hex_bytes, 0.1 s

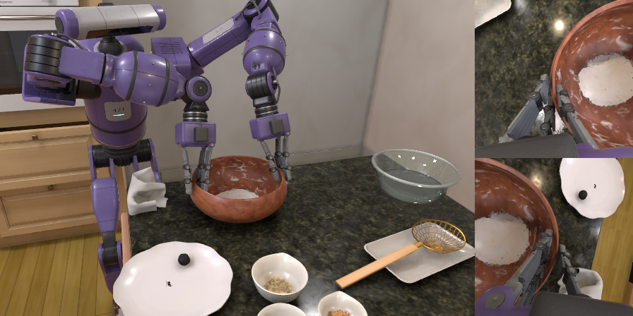R -100 487 822, 1 90 -43, -93 -15 -35, 19. L 126 490 905, 23 91 -34, -94 11 -33, 10. Camera 1493, 1 44 90, 100 -2 0

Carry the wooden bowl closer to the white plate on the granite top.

800800800800800800AF5800800800800800800B1F
